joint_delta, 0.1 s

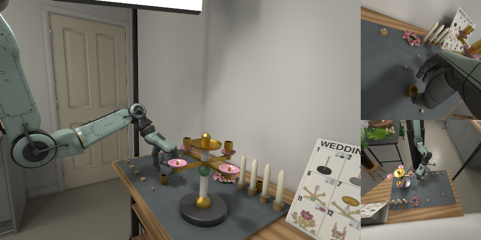R joints -12 4 104 -30 -87 53, 574 7 935, 0 0 -100, 70 -71 0, 42, tips 19 26 149, 31 87 150, 8 87 150, -13 49 80. Torso joints 783. Base. Camera 211 -643 1277, 55 82 -18, 83 -55 3

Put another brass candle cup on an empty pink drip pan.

R497495481498519515501t500499500i500500500m500500500r500500499 B500500500
